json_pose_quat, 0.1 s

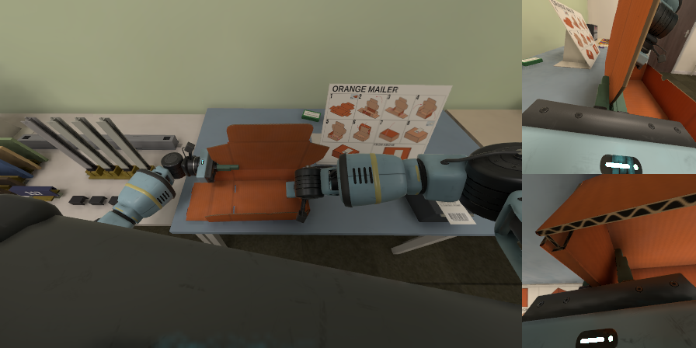R 496 -78 781, 40 -7 -91, -16 98 -14, 21. L 513 165 865, 18 -98 0, -97 -18 -15, 3. Base. Head 10 55. Camera 165 13 1338, 57 10 -82, 18 -98 0
{"right": {"position": [0.496, -0.078, 0.781], "rotation": [0.202, -0.091, 0.974, -0.054], "gripper": 0.021}, "left": {"position": [0.513, 0.165, 0.865], "rotation": [0.411, 0.506, -0.492, 0.578], "gripper": 0.003}, "base": [0.000, 0.000, 0.000], "head": [0.180, 0.959]}

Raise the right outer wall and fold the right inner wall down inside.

{"right": {"position": [0.497, -0.075, 0.784], "rotation": [0.216, -0.096, 0.972, 0.014], "gripper": 0.012}, "left": {"position": [0.513, 0.169, 0.865], "rotation": [0.410, 0.523, -0.496, 0.559], "gripper": 0.043}}
